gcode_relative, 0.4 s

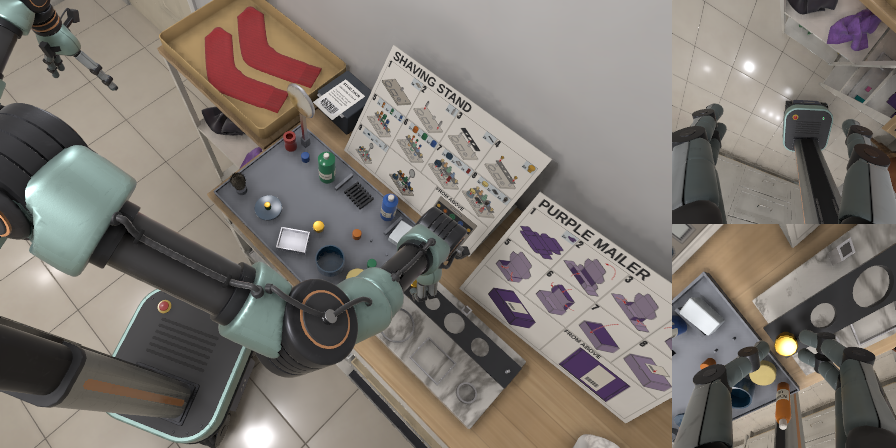R 293 -645 107, 0 0 -100, -84 -55 0, 32, tips 0 -25 146, 12 25 147, -12 23 146. L 491 230 189, 0 0 -100, 0 -100 0, 126, tips 0 75 145, 12 -74 147, -12 -74 147. Base. Camera -39 -587 1032, 39 14 -91, 33 -95 0

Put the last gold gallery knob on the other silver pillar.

T1 G91 G1 X9.3 Y28.8 Z23.2 A0.0 B0.1 C12.6 S37.6
T1 M100 (thumb) 0.0 -2.7 0.1
T1 M100 (index) 0.0 3.8 0.1
T1 M100 (middle) 0.0 3.9 0.3
